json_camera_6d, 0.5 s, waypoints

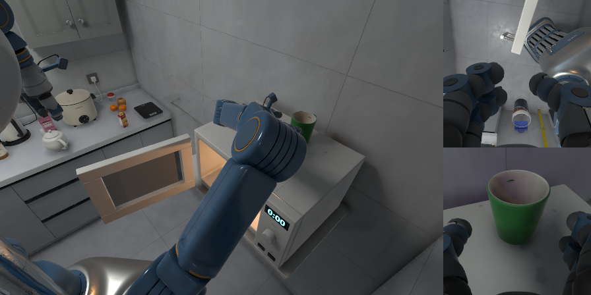R 208 -78 779, 90 9 44, 29 63 -73, 95, tips 0 -58 117, 15 59 118, -15 59 118. L -424 -95 583, 6 70 71, 78 42 -47, 23, tips 0 24 116, 15 -22 117, -15 -22 117. Camera 1866, 1 -76 -65
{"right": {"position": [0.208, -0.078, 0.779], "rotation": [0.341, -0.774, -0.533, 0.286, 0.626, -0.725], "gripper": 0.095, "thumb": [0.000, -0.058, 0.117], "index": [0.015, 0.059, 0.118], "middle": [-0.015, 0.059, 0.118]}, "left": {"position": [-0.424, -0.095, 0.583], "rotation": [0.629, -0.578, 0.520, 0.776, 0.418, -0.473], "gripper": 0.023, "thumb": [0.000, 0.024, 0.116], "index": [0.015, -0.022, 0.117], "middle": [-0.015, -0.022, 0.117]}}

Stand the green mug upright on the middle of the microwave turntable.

{"right": {"position": [0.268, -0.077, 0.802], "rotation": [0.340, -0.774, -0.534, 0.289, 0.626, -0.724], "gripper": 0.088, "thumb": [0.000, -0.054, 0.116], "index": [0.015, 0.055, 0.117], "middle": [-0.015, 0.055, 0.117]}, "left": {"position": [-0.424, -0.095, 0.583], "rotation": [0.629, -0.578, 0.520, 0.776, 0.418, -0.473], "gripper": 0.024, "thumb": [0.000, 0.024, 0.116], "index": [0.015, -0.022, 0.117], "middle": [-0.015, -0.022, 0.117]}}
